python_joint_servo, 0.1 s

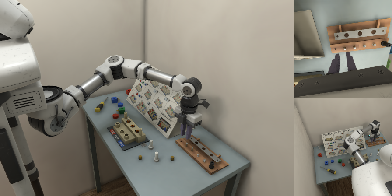R joints -25 108 93 93 72 86 -72, 739 -202 75, 0 -1 -100, 10 -99 1, 21. Torso joints 545. Base. Camera 208 -750 646, 46 76 -47, 86 -51 1
arm.servo_j([-0.444, 1.878, 1.621, 1.623, 1.261, 1.502, -1.265])
arm.gripper.move(0.021)
torso.move(0.545)
base.move(0.000, 0.000, 0.000)

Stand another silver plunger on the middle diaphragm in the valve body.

arm.servo_j([-0.420, 1.860, 1.652, 1.607, 1.284, 1.472, -1.331])
